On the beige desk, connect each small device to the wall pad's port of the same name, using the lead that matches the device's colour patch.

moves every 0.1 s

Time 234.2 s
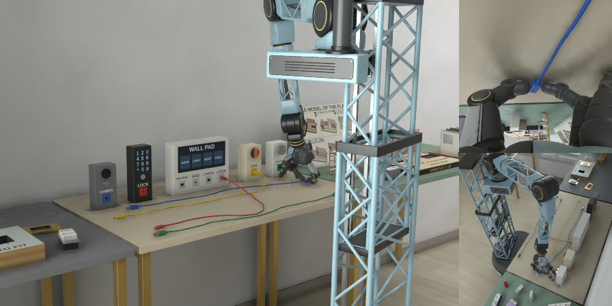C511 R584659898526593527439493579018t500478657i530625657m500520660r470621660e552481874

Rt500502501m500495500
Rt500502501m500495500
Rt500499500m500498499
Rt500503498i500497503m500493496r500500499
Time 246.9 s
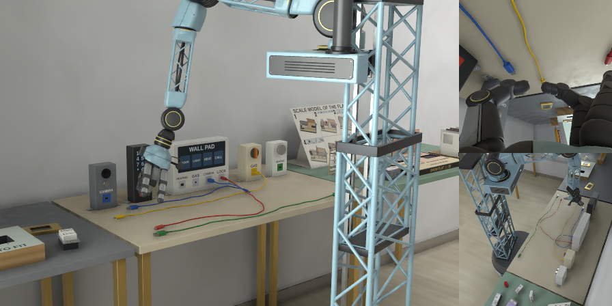C511 R425643779463590478538493408020t500477658i530625657m500521660r470625657e478470811

R467505466499484501500
R470509469499483502500
R479512478499486502500
R488511488499491501500
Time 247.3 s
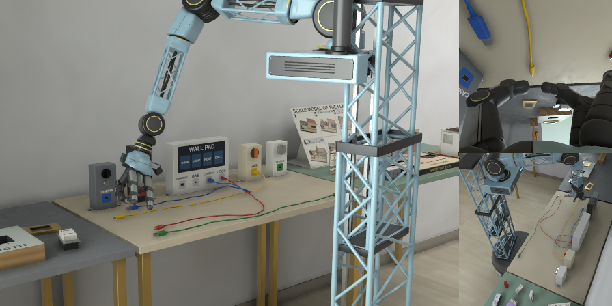C511 R413647766469590470559493419020t500477658i530625657m500521660r470625657e479482816

R495506494
hold
hold
hold
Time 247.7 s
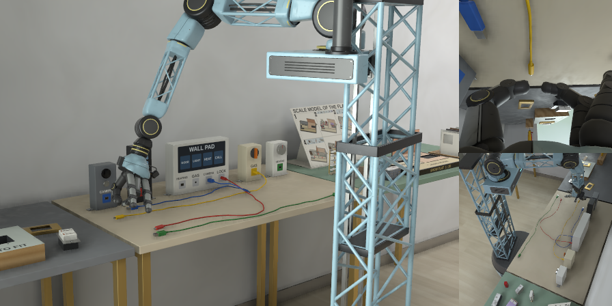C511 R411648764469590468561493421020t500477658i530625657m500521660r470625657e480486818

R500511502500499500500t500499500m500501500
R499522504
R499527504
R499522504
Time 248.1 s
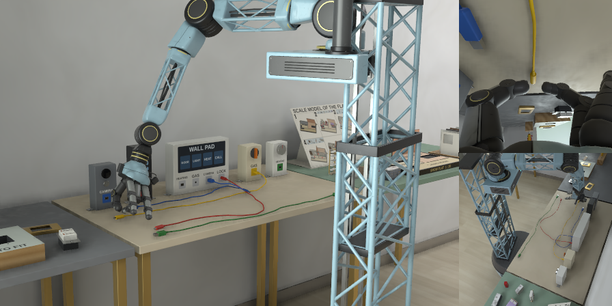C511 R411656765470590468562493422022t500476658i530625657m500521660r470625657e481494820

R501513502
hold
hold
R500500500
